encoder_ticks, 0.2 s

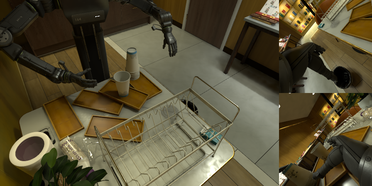R joints 70 53 -124 104 75 44 77, 444 -82 895, -5 100 -1, 100 5 1, 81, tips 13 -19 99, 18 97 100, 3 98 101, -10 98 97, -23 93 82. L joints -33 53 31 124 53 -64 13, 383 419 883, 0 0 -100, -100 0 0, 81, tips 13 10 103, 18 -89 104, 3 -89 105, -11 -90 102, -24 -88 86. Torso joints 718. Base. Camera 1224 -140 1509, -64 28 -71, 40 92 0
2840,2655,641,3235,2907,2547,2923,81,13,-19,99,18,97,100,3,98,101,-10,98,97,-23,93,82,1675,2653,2398,3463,2649,1315,2192,81,13,10,103,18,-89,104,3,-89,105,-11,-90,102,-24,-88,86,718,0,0,2048

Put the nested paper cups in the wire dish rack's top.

2840,2654,642,3235,2907,2547,2923,81,13,-19,99,17,97,100,3,98,100,-10,98,97,-23,95,80,1675,2653,2398,3463,2649,1315,2192,81,13,10,103,18,-89,104,3,-89,105,-11,-90,102,-24,-88,86,718,22,-44,2121
